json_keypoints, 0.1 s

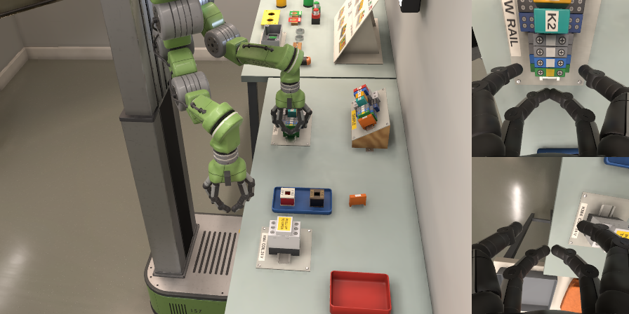R 241 -492 146, 0 0 -100, 98 19 0, 69, tips 18 -43 147, 18 42 146, -18 8 147, -18 -8 147. L 357 -18 52, 1 0 -100, 100 1 1, 71, tips 19 43 146, 18 -43 146, -18 -5 146, -18 4 145. Base. Camera 487 -1551 1142, -16 77 -62, 99 15 -7
{"right": {"points": [240.8, -492.5, 265.6, 196.8, -500.7, 145.6, 284.3, -483.8, 145.5], "thumb": [18.4, -42.8, 147.0], "index": [18.4, 42.4, 146.4], "middle": [-18.4, 8.3, 146.6], "ring": [-18.4, -8.3, 146.6]}, "left": {"points": [356.2, -18.0, 172.0, 402.6, -17.1, 52.4, 312.0, -18.2, 51.6], "thumb": [18.7, 43.3, 146.3], "index": [18.4, -43.3, 146.3], "middle": [-18.4, -4.9, 145.9], "ring": [-18.4, 4.2, 145.3]}, "base": [0.0, 0.0, 0.000]}

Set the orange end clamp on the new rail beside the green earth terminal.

{"right": {"points": [260.4, -483.5, 265.8, 216.2, -491.7, 145.8, 304.2, -474.7, 145.7], "thumb": [18.4, -42.6, 147.0], "index": [18.4, 42.5, 146.3], "middle": [-18.4, 8.8, 147.2], "ring": [-18.4, -8.8, 147.2]}, "left": {"points": [358.3, -9.1, 190.5, 404.6, -6.6, 70.9, 314.2, -10.6, 70.1], "thumb": [18.8, 43.1, 146.3], "index": [18.4, -43.6, 146.7], "middle": [-18.4, 34.8, 115.1], "ring": [-18.4, -35.3, 114.8]}}
